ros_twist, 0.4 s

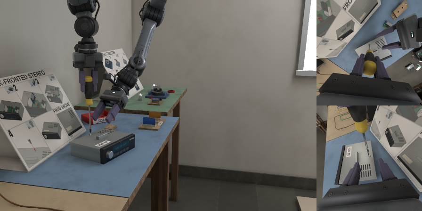R 329 -50 921, 38 72 -58, 89 -46 0, 54. L 361 8 1043, 0 0 -100, -92 -40 0, 30. Base. Camera 88 1158 1262, 2 -97 -23, -100 -3 1

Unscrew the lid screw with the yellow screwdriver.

right_twist: {linear: {x: 0.000, y: 0.000, z: 0.000}, angular: {x: 0.00, y: 0.00, z: 0.00}}
right_gripper: {position: 0.054}
left_twist: {linear: {x: -0.001, y: -0.003, z: -0.006}, angular: {x: -0.02, y: -0.02, z: -2.10}}
left_gripper: {position: 0.000}
cmd_vel: {linear: {x: 0.000, y: 0.000}, angular: {z: 0.000}}
